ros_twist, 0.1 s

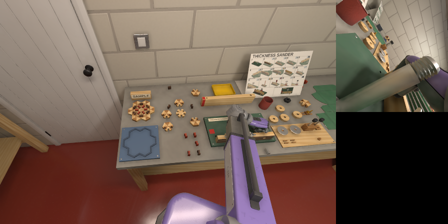R 629 -168 47, -20 -52 -83, 33 -83 45, 0, tips 16 37 121, 16 62 122, 7 32 74, -8 28 68, -16 30 58. Base. Camera 27 196 831, 57 20 -80, 33 -94 0

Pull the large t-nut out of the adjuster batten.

twist: {linear: {x: 0.006, y: 0.002, z: -0.011}, angular: {x: 0.00, y: 0.00, z: 0.00}}
gripper: {position: 0.000}
thumb: {thumb_x: 0.000, thumb_y: 0.000, thumb_z: 0.000}
index: {index_x: 0.000, index_y: 0.000, index_z: 0.000}
middle: {middle_x: 0.000, middle_y: 0.000, middle_z: 0.000}
ring: {ring_x: 0.000, ring_y: 0.000, ring_z: 0.000}
little: {little_x: 0.000, little_y: 0.000, little_z: 0.000}
cmd_vel: {linear: {x: 0.000, y: 0.000}, angular: {z: 0.00}}
